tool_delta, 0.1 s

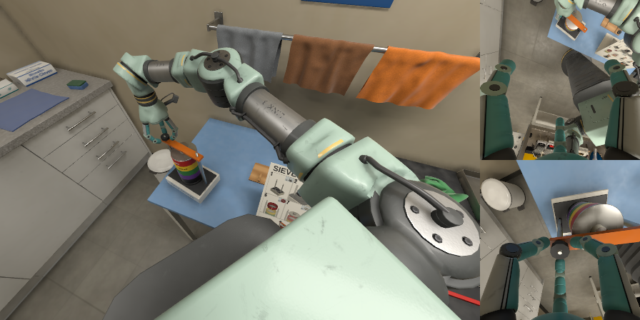R -283 464 473, 0 100 0, 33 0 -95, 39, tips 0 -27 147, 24 14 147, -24 14 147. L -298 -1 270, 0 100 0, 85 0 53, 142, tips 0 82 147, 71 -41 147, -71 -41 147. Base. Head -32 52. Camera 1531, 0 79 61, 100 0 0

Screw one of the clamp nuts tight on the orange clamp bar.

R500500501500500461501t500500500i500501500m500500500 L500500500 B500500500
